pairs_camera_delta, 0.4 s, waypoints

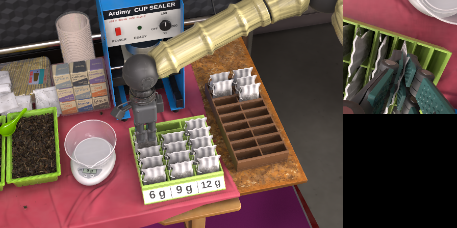R -69 54 1515, 1 66 75, -22 -73 65, 5. Base. Camera 1274, -2 -67 -74

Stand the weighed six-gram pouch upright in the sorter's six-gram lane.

position x=+0 y=+22 z=+25 rotation rx=+0.0 ry=+0.0 rz=+0.0 grip=-1 | base forward=+0 left=+0 turn_left=+0.0
